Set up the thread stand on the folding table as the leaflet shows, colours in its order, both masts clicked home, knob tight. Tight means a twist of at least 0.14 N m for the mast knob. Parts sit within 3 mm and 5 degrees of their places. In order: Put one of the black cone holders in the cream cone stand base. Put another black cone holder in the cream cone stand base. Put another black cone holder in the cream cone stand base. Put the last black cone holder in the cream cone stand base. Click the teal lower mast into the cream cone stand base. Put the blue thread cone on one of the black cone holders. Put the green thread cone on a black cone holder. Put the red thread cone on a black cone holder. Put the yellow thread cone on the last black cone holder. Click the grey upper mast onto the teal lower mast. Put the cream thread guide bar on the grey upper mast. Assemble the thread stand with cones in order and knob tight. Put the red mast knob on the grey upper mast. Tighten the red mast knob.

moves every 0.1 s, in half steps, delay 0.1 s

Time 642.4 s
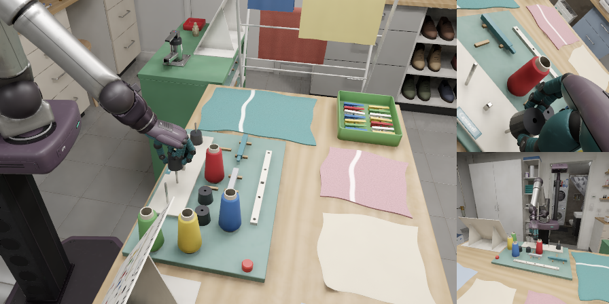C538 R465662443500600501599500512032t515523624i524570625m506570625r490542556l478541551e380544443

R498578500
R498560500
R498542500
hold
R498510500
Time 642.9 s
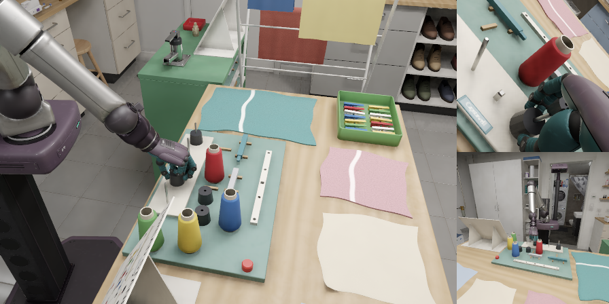C538 R465673443500600501599500512032t515524624i524570625m505570625r490542556l478541551e385552427

hold
hold
hold
R498500500t500512498i499494499m501495499
R498498500502500500500t500504499i500498499m500498499
R498480500t500499500i500501500m500501500
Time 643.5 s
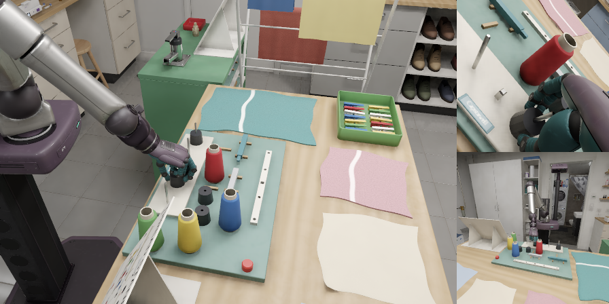C538 R465674443500600501599500512032t515523624i524570625m506571625r490542556l478541551e385552426

R498456498500502500500t500497500i500503500m499503500
R503424490500510500500t500495500i500505500m500505500
R510404483500522500500t500491500i500509500m500509500r500500503l500500503
R517414472500534500500t500493500i500507500m501506500r500499504l500499503
R523438466500544500500i500504500r500500505l501498506
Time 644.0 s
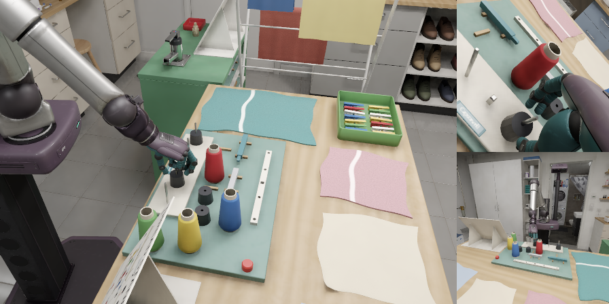C538 R466663441500600502600500506048t515516624i524578625m505578625r490542558l478541552e381544445

R524470459500550500500r500500504l500499503
R526490455500552500500r500500503
R526504455498552500500r500500502l500500502
R525508453498552500500r500500502
R526510455498552500500
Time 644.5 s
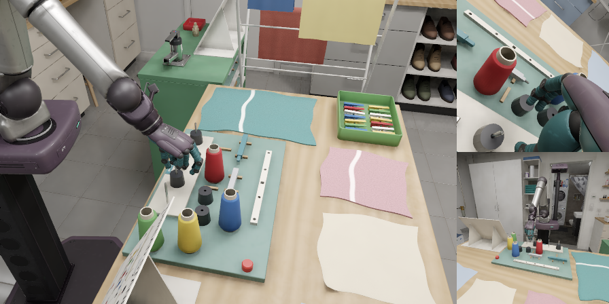C538 R471659433500600502596501472052t515513624i524580625m506580625r490542563l478540557e388543460

R525510453498552500500r500499501l501500502
R525510453498552500500r500499501
R525510453498552500500
R525508453498552500500r500499501
R528508455496554500500
